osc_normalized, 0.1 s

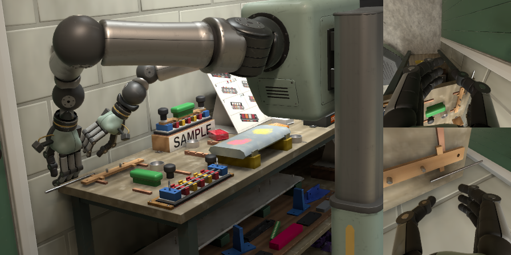R 759 79 90, 51 38 -77, 0 90 44, 45, tips 0 -32 145, 23 31 146, 0 30 146, -23 30 147. L 569 376 130, 35 -2 -94, 94 -1 35, 16, tips 0 17 145, 23 -16 146, 0 -16 147, -23 -16 146. Base. Camera -563 1248 585, 60 -76 -25, -80 -60 -6

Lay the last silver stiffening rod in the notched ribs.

[-0.019, -0.029, 0.002, -0.009, 0.007, 0.000, 0.29, 0.000, 0.000, 0.000, 0.000, 0.000, 0.000, 0.000, 0.000, 0.000, 0.000, 0.000, 0.000, 0.025, -0.019, -0.011, 0.000, 0.000, 0.000, 0.74, 0.000, 0.000, 0.000, 0.000, 0.000, 0.000, 0.000, 0.000, 0.000, 0.000, 0.000, 0.000, 0.000, 0.000, 0.000]
